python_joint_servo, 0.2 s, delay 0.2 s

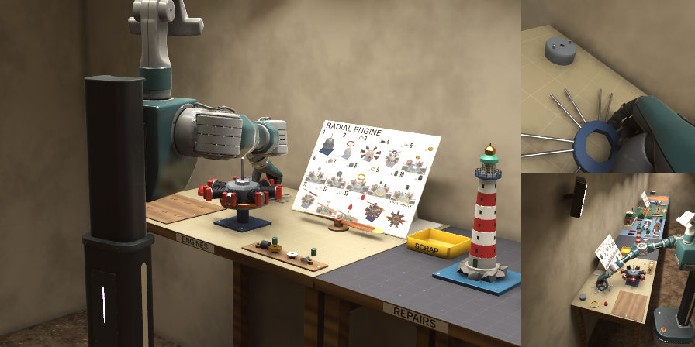R joints 80 -6 -99 35 -119 49 -114, 748 119 814, 1 16 -99, 99 -13 -1, 48, tips 15 3 125, 15 89 126, 6 44 74, -10 40 66, -21 39 59. Torso joints 639. Base. Camera -1358 -1100 1433, 84 49 -22, 50 -86 0
arm.servo_j([1.394, -0.113, -1.725, 0.603, -2.069, 0.861, -1.989])
arm.gripper.move(0.048)
arm.move_thumb(0.015, 0.003, 0.125)
arm.move_index(0.015, 0.089, 0.126)
arm.move_middle(0.006, 0.044, 0.074)
arm.move_ring(-0.010, 0.040, 0.066)
arm.move_little(-0.021, 0.039, 0.059)
torso.move(0.639)
base.move(0.000, 0.000, 0.000)

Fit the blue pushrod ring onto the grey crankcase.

arm.servo_j([1.398, -0.108, -1.725, 0.615, -2.069, 0.866, -1.984])
arm.gripper.move(0.029)
arm.move_thumb(0.016, 0.025, 0.124)
arm.move_index(0.017, 0.066, 0.123)
arm.move_middle(0.006, 0.044, 0.071)
arm.move_ring(-0.010, 0.040, 0.063)
arm.move_little(-0.021, 0.039, 0.056)
